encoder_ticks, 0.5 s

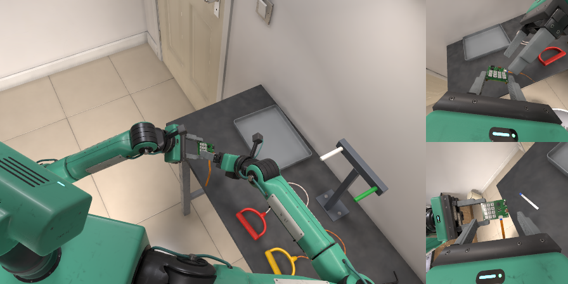R joints 29 68 -43 121 -94 36 22, 535 -228 163, 44 70 -57, 38 -72 -58, 90. L joints 39 6 -55 105 -146 68 -16, 549 -168 161, 39 -68 -63, -92 -24 -31, 49. Torso joints 730. Camera -52 -297 1159, 54 8 -84, 21 -98 5
2373,2818,1560,3423,977,2462,2296,90,2495,2122,1422,3244,382,2821,1871,49,730

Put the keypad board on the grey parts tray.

2244,2788,1615,3453,690,2283,2488,90,2495,2122,1422,3243,382,2820,1871,39,730
